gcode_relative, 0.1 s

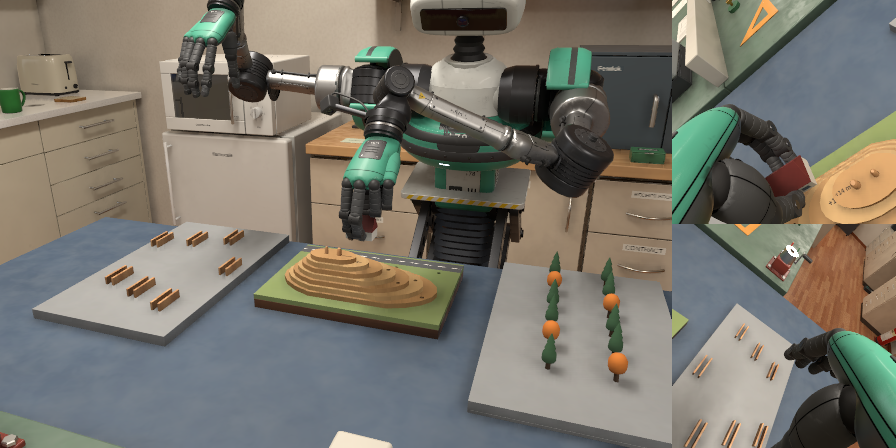R 431 -392 324, 0 -1 -100, 100 0 0, 96, tips 15 -12 123, 21 106 124, 4 106 125, -13 107 122, -28 104 102. L 582 -68 139, 0 0 -100, -100 2 0, 21, tips 15 -29 124, 23 -66 125, 7 -66 125, -10 -43 55, -22 -42 50. Base. Camera 1365 199 453, -87 -34 -35, -36 93 -2

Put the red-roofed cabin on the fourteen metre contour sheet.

T2 G91 G1 X-6.0 Y-16.4 Z-2.5 A0.1 B0.0 C0.5 S6.5
